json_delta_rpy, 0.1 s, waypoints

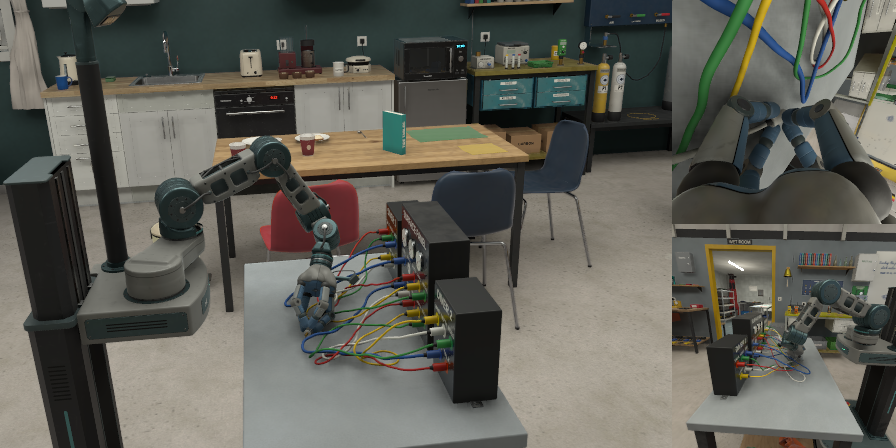R 425 2 26, -26 -72 -65, -82 -18 54, 11, tips 0 -21 158, 9 0 153, 0 9 153, -21 0 157. Base. Camera 348 -1524 862, 9 93 -35, 99 -11 -3

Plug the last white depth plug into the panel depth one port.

{"arm": {"rotation": {"roll": 0.3, "pitch": 0.1, "yaw": 0.2}, "grip": 0.00, "thumb": {"thumb_x": 0.0, "thumb_y": 17.0, "thumb_z": -8.5}, "index": {"index_x": -13.3, "index_y": 0.0, "index_z": -8.2}, "middle": {"middle_x": 0.0, "middle_y": -13.5, "middle_z": -7.9}, "ring": {"ring_x": 26.4, "ring_y": 0.0, "ring_z": -13.9}}}
